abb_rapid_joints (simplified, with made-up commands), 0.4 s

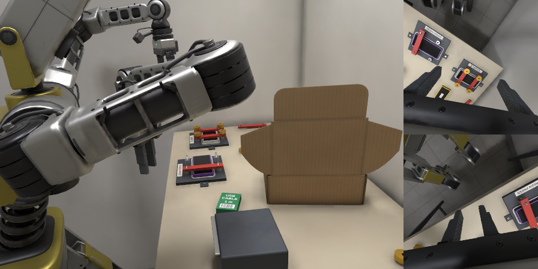R joints 108 18 -91 130 -74 83 -30, 241 -21 112, 0 0 -100, 63 78 0, 32. L joints -24 134 41 98 130 -93 33, 400 284 272, 0 0 -100, 0 100 0, 110. Torso joints 361. Base. Camera 146 -676 423, 33 88 -35, 92 -38 -9
T_ROB_R: MoveAbsJ [107.9,17.8,-91.2,130.0,-74.0,82.7,-30.4], v10, fine, tool0;
T_ROB_R: g_MoveTo 32.2;
T_ROB_L: MoveAbsJ [-24.2,133.7,41.5,97.6,129.9,-92.6,33.4], v10, fine, tool0;
T_ROB_L: g_MoveTo 110.0;
Set_torso [361.3];
Set_base [0.0,0.0,0.0];

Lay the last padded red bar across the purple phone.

T_ROB_R: MoveAbsJ [107.9,17.7,-91.1,130.1,-73.9,82.7,-30.2], v200, fine, tool0;
T_ROB_L: MoveAbsJ [-24.2,133.6,41.5,97.7,129.9,-92.6,33.4], v400, fine, tool0;
Set_base [36.2,-4.1,-13.1];
